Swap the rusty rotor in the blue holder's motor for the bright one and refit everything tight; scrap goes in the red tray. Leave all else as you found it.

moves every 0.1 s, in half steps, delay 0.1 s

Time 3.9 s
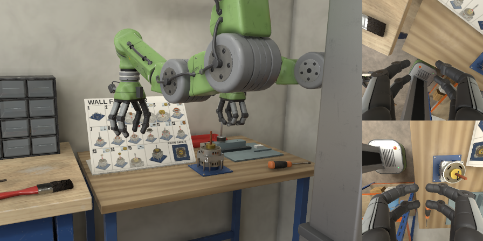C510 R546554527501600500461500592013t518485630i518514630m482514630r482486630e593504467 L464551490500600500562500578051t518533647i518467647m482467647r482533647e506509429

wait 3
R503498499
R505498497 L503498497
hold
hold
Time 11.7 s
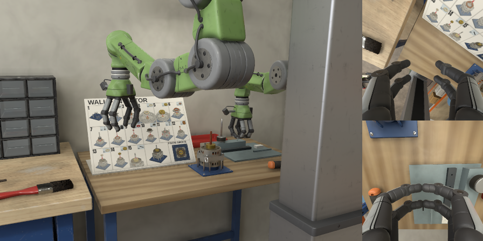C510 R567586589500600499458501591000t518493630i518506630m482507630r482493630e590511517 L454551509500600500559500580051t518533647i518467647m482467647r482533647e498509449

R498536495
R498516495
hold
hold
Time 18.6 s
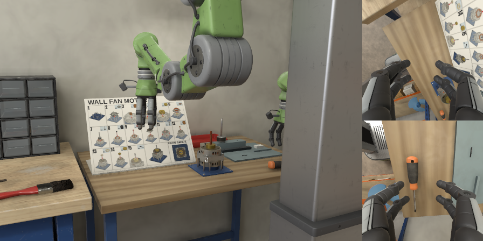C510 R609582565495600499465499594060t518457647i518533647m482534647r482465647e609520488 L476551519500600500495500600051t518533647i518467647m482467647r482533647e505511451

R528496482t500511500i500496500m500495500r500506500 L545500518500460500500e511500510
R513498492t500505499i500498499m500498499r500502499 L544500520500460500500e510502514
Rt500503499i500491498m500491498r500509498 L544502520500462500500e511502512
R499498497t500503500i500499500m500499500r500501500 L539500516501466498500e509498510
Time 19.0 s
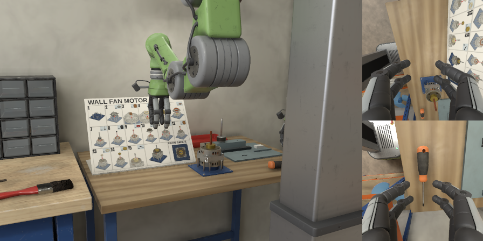C510 R615582562494600498466500594044t518467647i518528647m482528647r482472647e610520487 L486552524499600500466500594051t518533647i518467647m482467647r482533647e508511453

Rt500505500 L534498512501470498500
L523498508500478500500
Ri500497499m500496499r500504499 L516498503500486500500
Rt500501500i500501500m500501500r500499500 L506500500
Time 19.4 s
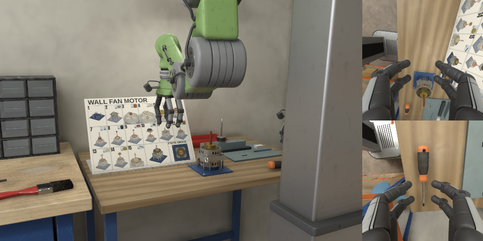C510 R614582562494600497466500594039t518472646i518527647m482527647r482473647e609520486 L492552527500600499449500586051t518533647i518467647m482467647r482533647e509511455

Rt500501500i500501500m500501500r500499500
hold
hold
hold
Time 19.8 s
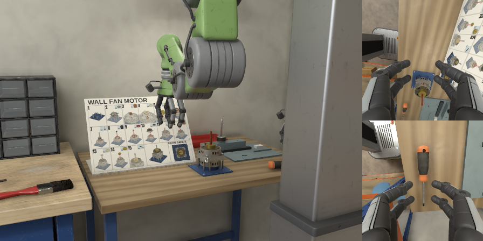C510 R614582562494600497466500594038t518473646i518527646m482527647r482473647e609520486 L493552527500600499447500585051t518533647i518467647m482467647r482533647e509511455

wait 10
L497500497
hold
hold
hold
R501512498
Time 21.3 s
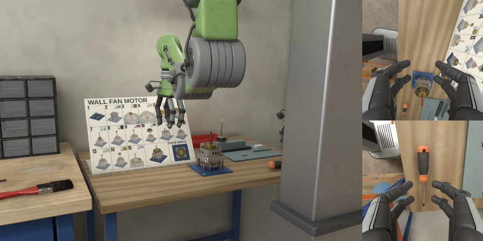C510 R614582562494600497466500594038t518473646i518527646m482527647r482473647e609520486 L492552527500600499447500585051t518533647i518467647m482467647r482533647e509511455

R500526500500502500500
R500546500
R498560499502502501500
R498556499
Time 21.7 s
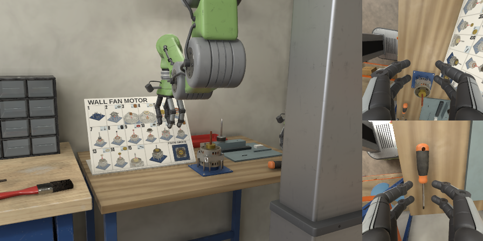C510 R614589562494600497467501594038t518473646i518527646m482527647r482473647e610523487 L492552527500600500447500585051t518533647i518467647m482467647r482533647e509511455

R499542497
R499530497
R501522496
R501510498
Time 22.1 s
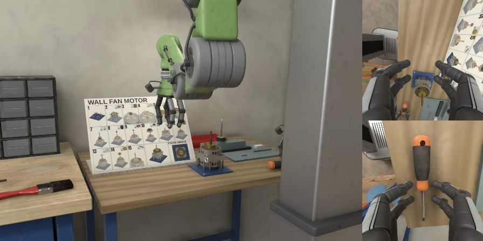C510 R614598562494600498467500594038t518473646i518527646m482527647r482473647e610525487 L492552527500600499447500585051t518533647i518467647m482467647r482533647e509511455

hold
hold
hold
Rt500504500i500495500m500495500r500505500
hold
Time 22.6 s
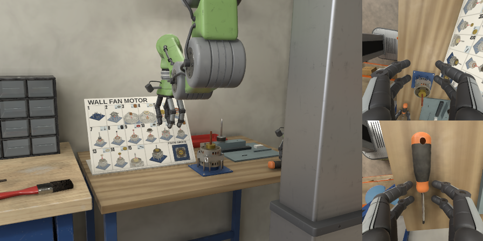C510 R614599562494600498467500594036t518474646i518526647m482526647r482474647e610525487 L492552527500600499447500585051t518533647i518467647m482467647r482533647e509511455

Rt500505500i500495500m500495500r500505500
Rt500504500i500495500m500495500r500505500
Rt500504500i500495500m500495500r500505500
Rt500504500i500495500m500495500r500505500
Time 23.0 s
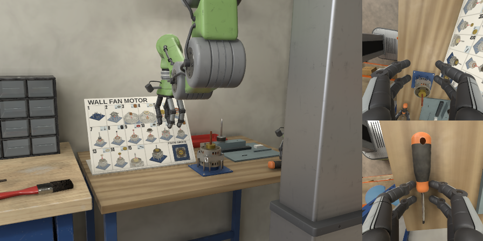C510 R614599562494600498467500594025t518480646i518520647m482520647r482480647e610525487 L492552527500600499447500585051t518533647i518467647m482467647r482533647e509511455

Rt500505500i500498500m500495500r500505500
Rt500499500i500501500m500495500r500505500
Rm500495500r500505500
Ri500499500m500495500r500505500
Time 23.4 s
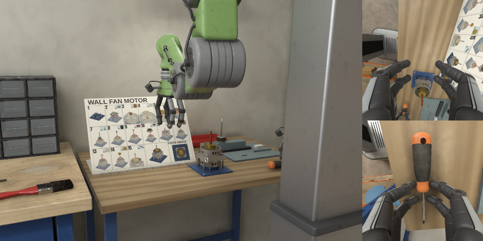C510 R614599562494600498467500594025t518480647i518521647m482514647r482486647e610525487 L492552527500600499447500585051t518533647i518467647m482467647r482533647e509511455

Rm500495500r500505500
Rm500495500r500505500
Rm500495500r500505500
Rt500503499i500495498m500496498r500504498
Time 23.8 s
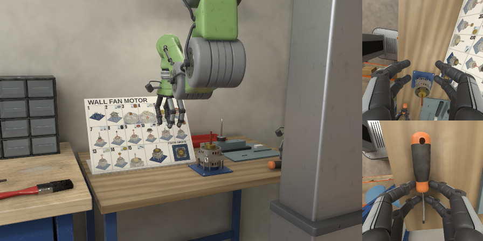C510 R614599562494600498467500594025t518479647i518520647m482510647r482490647e610525487 L492552527500600499447500585051t518533647i518467647m482467647r482533647e509511455

Rt500508497i500487495m500488494r500512494
Rt500514495i500480492m500481490r500519490
Rt500515495i500479492m500479489r500521489
Rt500514495
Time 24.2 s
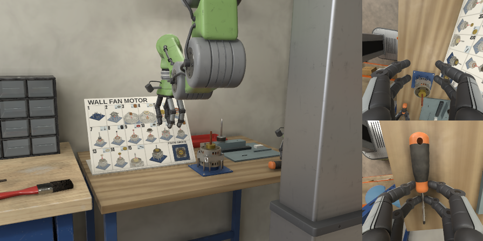C510 R614599562494600498467500594020t518481646i518517646m482508646r482491646e610525487 L492552527500600499447500585051t518533647i518467647m482467647r482533647e509511455

hold
Rm500481490
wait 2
R499486497
R499472497
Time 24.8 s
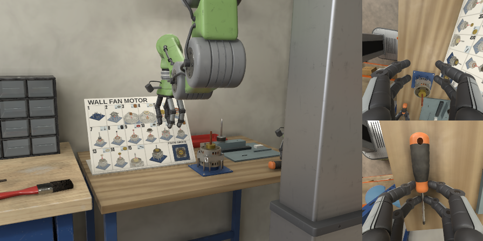C510 R614599562494600498467500594020t518481646i518517646m482508646r482491646e610525487 L492552527500600499447500585051t518533647i518467647m482467647r482533647e509511455

R499456497
R499448497501498498500
R498458499501486492500
R496476501501476485500
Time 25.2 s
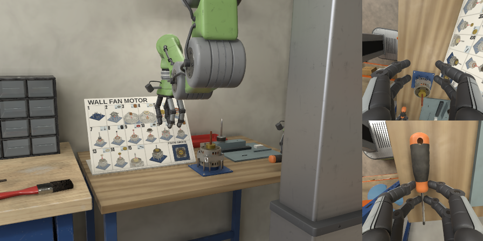C510 R614590562495600499465500594020t518481646i518517646m482508646r482491646e609523486 L492552527500600499447500585051t518533647i518467647m482467647r482533647e509511455

R494486500500470481500
R494488500501466479500
R495486502503466480500
R495484502503466480500
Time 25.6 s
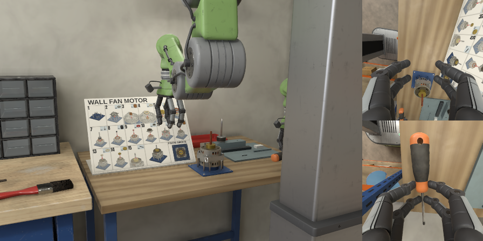C510 R614587563509600500445505583020t518481646i518517646m482508646r482491646e607523485 L492552527500600499447501585051t518533647i518467647m482467647r482533647e509511455

R495484502501466479500
R495484502501466479500
R494482506501466479500
R494482506501466479500
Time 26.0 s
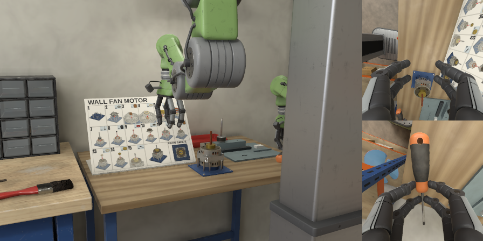C510 R613584564524597505427514567020t518481646i518517646m482508646r482491646e605524484 L492552527500600499447500585051t518533647i518467647m482467647r482533647e509511455

R493480508501468479500
R491480507498468480500
R490478509498466480500t500515494
R490478509501466479500
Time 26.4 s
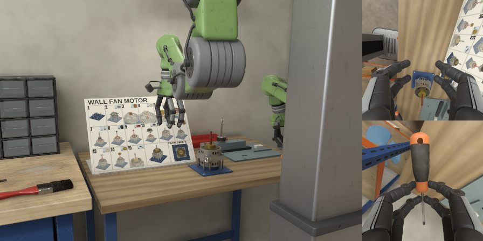C510 R612580567536592512416527547020t518481646i518517646m482508646r482491646e603525483 L492552527500600499447500585051t518533647i518467647m482467647r482533647e509511455

R488480509501468479500
R488478511499468478500
R486478510499466478500
R485478512500466477500
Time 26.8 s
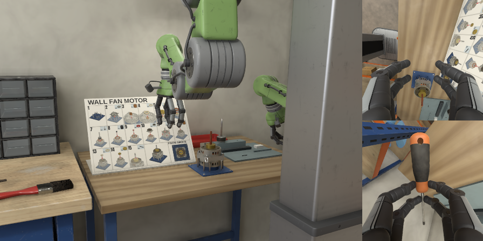C510 R610575570546586523412540526020t518481646i518517646m482508646r482491646e602526481 L492552527500600499447500585051t518533647i518467647m482467647r482533647e509511455

R483478511500468477500e494512494
R483476511499468478500
R481476510499468478500
R479478512500468477500
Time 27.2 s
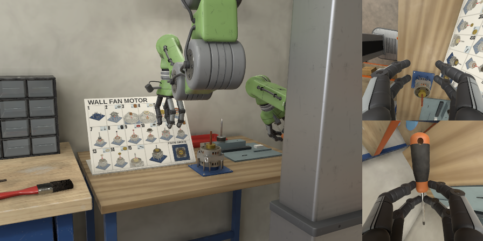C510 R606570573553578534417555504020t518481646i518517646m482508646r482491646e601528479 L492552527500600500447500585051t518533647i518467647m482467647r482533647e509511455

R477478511501468475500
R477478511498470476500m500482491r500520490
R475478510498470476500
R473478511501470475500
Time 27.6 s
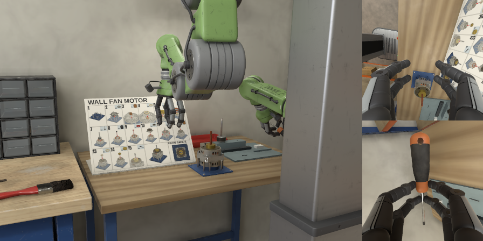C510 R601566576557568546429569485020t518481646i518517646m482508646r482491646e600529478 L492552527500600499447500585051t518533647i518467647m482467647r482533647e509511455

R471480509501468475500
R469478508501470475500
R468478508501470475500
R465480509499470474500
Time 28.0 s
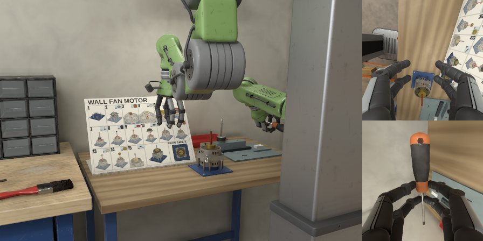C510 R595561579557557559449581471020t518481646i518517646m482508646r482491646e599530476 L492552527500600499447500585051t518533647i518467647m482467647r482533647e509511455

R464482506499470472500
R464482504501474475500
R478488503501484485500
R494494500502494494500
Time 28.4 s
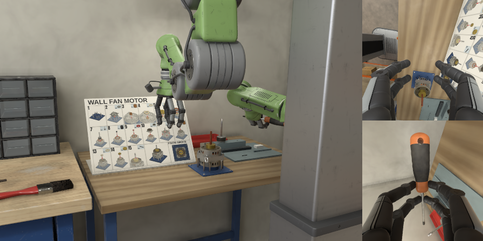C510 R587557581554548570471588462020t518481646i518517646m482508646r482491646e599530474 L492552527500600499447500585051t518533647i518467647m482467647r482533647e509511455

R501498498
hold
R499498497501498498500
R483492500500488489500
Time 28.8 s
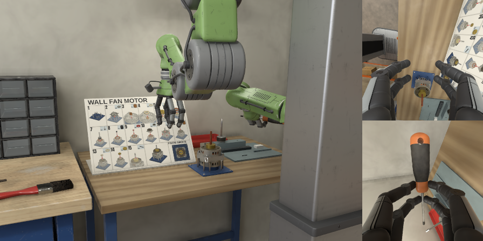C510 R587557581553546571473589462020t518481646i518517646m482508646r482491646e599530474 L492552527500600499447500585051t518533647i518467647m482467647r482533647e509511455

R468486501501478479500
R457482502501472473500
R456484499502472471500
R455486497502474471500
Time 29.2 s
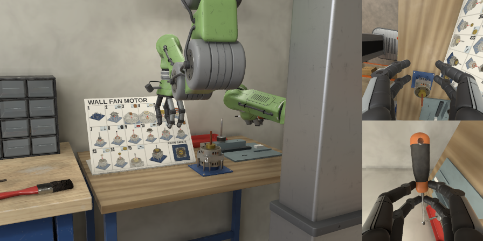C510 R579554582548538579494591460020t518481646i518517646m482508646r482491646e599531473 L492552527500600499447500585051t518533647i518467647m482467647r482533647e509511455

R455486497504474470500
R451486495504472470500
R450488493504474470500
R450488491504474470500
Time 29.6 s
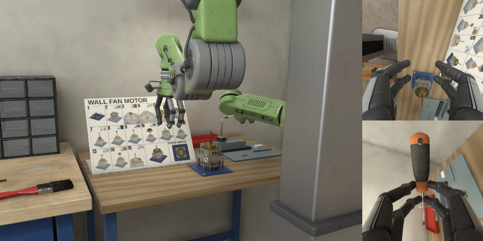C510 R569551582539526588522590463020t518481646i518517646m482508646r482491646e599531471 L492552527500600499447500585051t518533647i518467647m482467647r482533647e509511455

R448488490506474470500
R447490488506476470500
R446492485506476470500
R447494483507476469500t500515493i500480491m500483492
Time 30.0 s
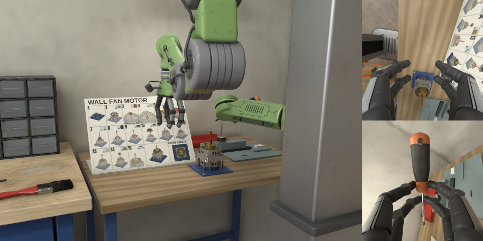C510 R557549580527515595548584473020t518481646i518517646m482508646r482491646e599532470 L492552527500600499447500585051t518533647i518467647m482467647r482533647e509511455

R445494481509476469500
R444494478509476469500
R443496475509476469500
R444498472511478470500
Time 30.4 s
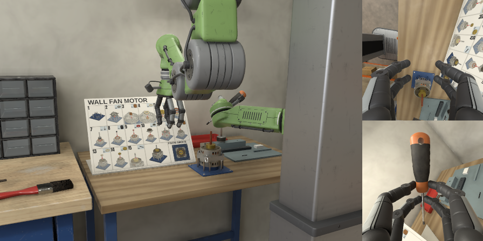C510 R544548576512505599569571488019t518482646i518517646m482508646r482492646e599533469 L492552527500600499447500585051t518533647i518467647m482467647r482533647e509511455

R445500470511478468500
R443502469511478468500
R442500467513478469500
R443502463515480469500
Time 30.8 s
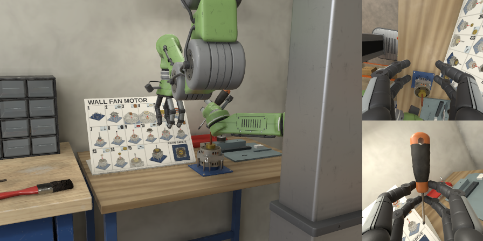C510 R531548570496496600585553505019t518482645i518517646m482508646r482492646e598533468 L492552527500600499447500585051t518533647i518467647m482467647r482533647e509511455

R446504462514480471500
R445504459514478471500
R446506455515480469500
R447508453517480470500
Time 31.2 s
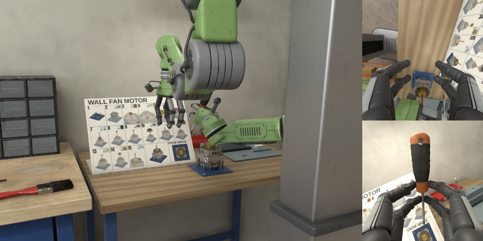C510 R518549562479488597592531523019t518482645i518517646m482508646r482492646e597534468 L492552527500600499447500585051t518533647i518467647m482467647r482533647e509511455

R449508452519480471500 L501496498
R456506457518484474500 L499490504
R466506465514488479500 L497480514502504501500
R474506472510490484500 L494462528502508501500e492460527
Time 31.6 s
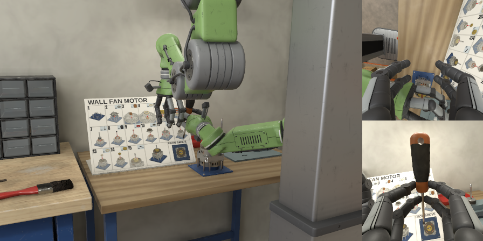C510 R508550552465481592593508537019t518482645i518517646m482508646r482492646e596534467 L492551528500600500448500585051t518533647i518467647m482467647r482533647e509510457

R482506479508492490500e498500499 L490444539500510500500e490442541
R491502488504494495500 L488436545500512500500e487436548
R498500495 L487440542500512500500e488438545
L490452533502510501500e490452533
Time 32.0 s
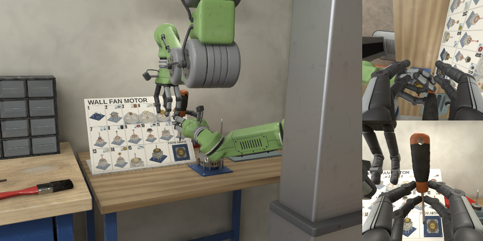C510 R504551549459480589591500542019t518482645i518517646m482508646r482492646e596534467 L489539536500600499455501589051t518533647i518467647m482467647r482533647e507497466

L496470518502506501500
Ri500479491r500519491 L500484506
hold
hold
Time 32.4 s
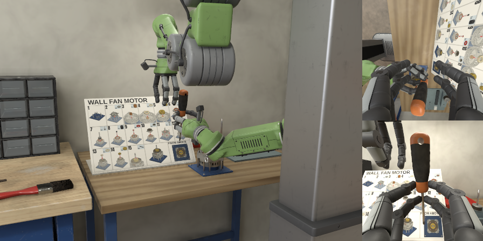C510 R504551549459480589591500542019t518482645i518517646m482508646r482492646e596534467 L488534540500600500458500591051t518534647i518467647m482467647r482533647e506493468

hold
hold
hold
L503500499
hold
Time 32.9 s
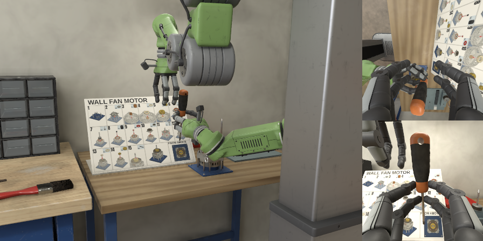C510 R504551549459480589591500542019t518482645i518517646m482508646r482492646e596534467 L488534540500600500458500591051t518534647i518467647m482467647r482533647e506493468

hold
hold
R503498497496500499500 L511498500
R505498493491502497500 L522498504
R505496487483502494500 L535498508
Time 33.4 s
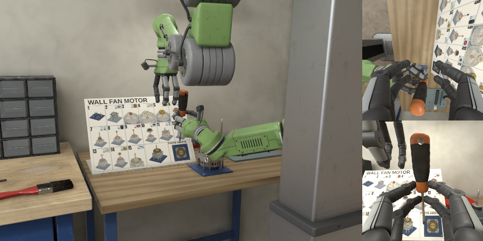C510 R504551548459482589591500542019t518482645i518517646m482508646r482492646e597533467 L490534541500600500458500591051t518534647i518467647m482467647r482533647e507493469

R505496485477500492500 L545498512
R507496487481498493500 L542498513
R504496489487498495500 L536498513
L530498511
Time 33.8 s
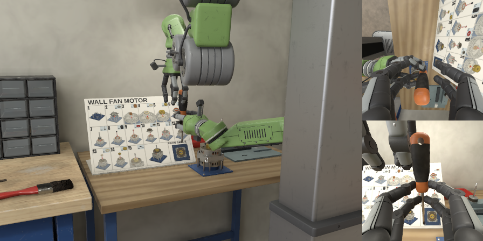C510 R505552546458497591591501542019t518482645i518517646m482508646r482492646e601531465 L498534544500600500458500591051t518534647i518467647m482467647r482533647e510493471

L528500510
L524500509
L519498507
L512498502
